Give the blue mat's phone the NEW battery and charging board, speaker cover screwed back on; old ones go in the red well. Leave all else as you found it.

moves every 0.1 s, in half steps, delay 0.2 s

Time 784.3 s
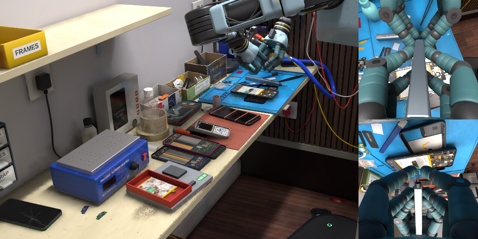C526 R573644655454577455570500428002t519491631i519510631m481513632r481486631e671575682 L563641647549572550570502429007t518513631i519490631m481496630r481506630e514579550

Rt500506496i500490495m500485494r500512496
Rt500512493i500482489m500477489r500520491
Ri500482490m500477489r500520491
Ri500484491r500520490
hold
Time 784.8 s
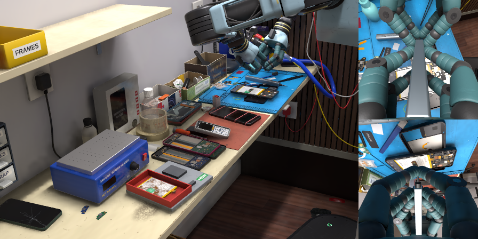C526 R573644655454577455570500429000t519495629i519504629m481511631r481488631e671575682 L563641647549572550570502429007t518513631i519490631m481496630r481506630e514579550

Ri500485492m500479490r500519491
L503500498t500492497i499514494m500510495r500489495
Ri500484491 Lt501500500i500501500m500499500r500499500
Lt500502500i500498500m500498500r500502500
Rt499512494i500483490m500478488r500521490
Rt499513493i500480488m500475486r500523488
Rt499511495i500484491m500479490r500519491
Lt500506500i500494499m500490500r500509500
Li500493499m500489500r500510500
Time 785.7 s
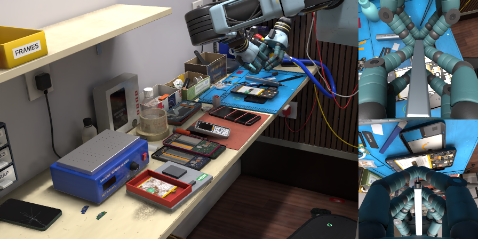C526 R573644655454577455570500429000t519495630i519505630m481511631r481488630e670575682 L563641647549572550570502429012t518515631i519487631m481493630r481508630e514579550

Lt500503500m500490501
Rm500479489 Lt500499500i500498500
L501500497t500502500i500496500m500494500r500506500
L501498497t500503500m500495500
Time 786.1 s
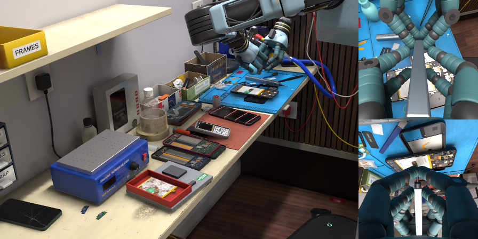C526 R573644655454577455570500429000t519495630i519505630m481511631r481488631e670575682 L563641647549572550570502429023t518520631i519481631m481483631r481517630e514579550

L496492493
L489482486
L478468476
L470454467
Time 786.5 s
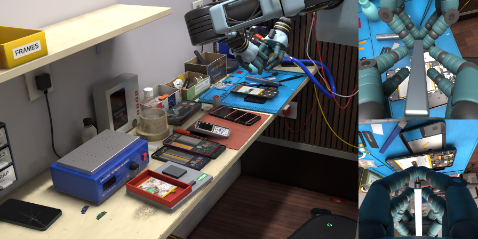C526 R573644655454577455570500429000t519495630i519505630m481511631r481488631e670575682 L563641646549572550570502429028t518522631i519478631m481478631r481522631e514579550

L463442462e483468452
L460436457e483462449
L459436455
L461438456
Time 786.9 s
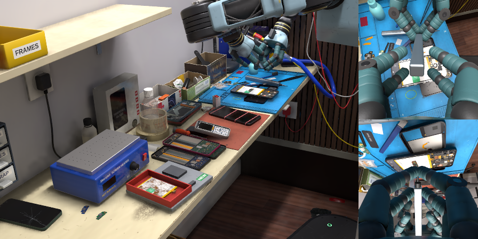C526 R573644655454577455570500429000t518495630i519505630m481511631r481488631e670575682 L558633641548572550571502429029t518522631i519477631m481478631r481522631e512575544

L465446462
L472458470
L481472481
L491486489
